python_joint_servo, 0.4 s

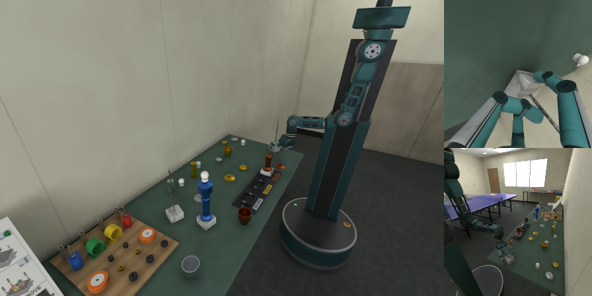R joints 77 -1 87 1 -87 34, 111 -363 19, -22 -58 -79, -29 -73 62, 57, tips 0 30 106, 35 20 155, -35 20 155. Torso joints 805. Base. Camera 1383 1 697, -75 -47 -47, -54 84 1
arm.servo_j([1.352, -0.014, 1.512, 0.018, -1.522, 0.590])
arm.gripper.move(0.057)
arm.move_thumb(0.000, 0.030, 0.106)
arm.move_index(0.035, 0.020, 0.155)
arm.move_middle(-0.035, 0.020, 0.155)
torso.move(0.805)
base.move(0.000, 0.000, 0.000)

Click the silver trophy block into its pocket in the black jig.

arm.servo_j([1.339, -0.014, 1.585, 0.017, -1.591, 0.591])
arm.gripper.move(0.042)
arm.move_index(0.024, 0.014, 0.153)
arm.move_middle(-0.022, 0.013, 0.153)
base.move(0.000, 0.000, -0.001)
